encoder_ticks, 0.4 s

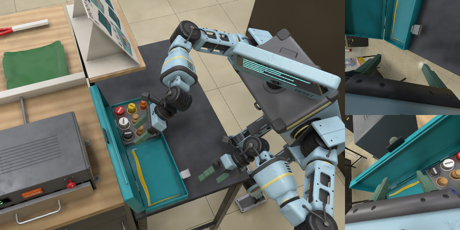R joints 149 13 -101 83 70 -74 -83, 676 -30 216, 72 -2 -69, -27 -93 -26, 74. L joints 136 54 -88 143 58 -90 -2, 475 196 130, 71 0 -70, -70 2 -71, 110. Torso joints 304. Base. Camera 843 583 1278, -25 -50 -83, -92 38 5
3743,2199,904,2995,2850,1205,1101,74,3590,2661,1044,3679,2708,1018,2027,110,304,0,0,2048

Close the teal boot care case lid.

3753,2200,877,2947,2786,1270,926,83,3590,2661,1044,3679,2707,1018,2027,110,304,0,0,2048
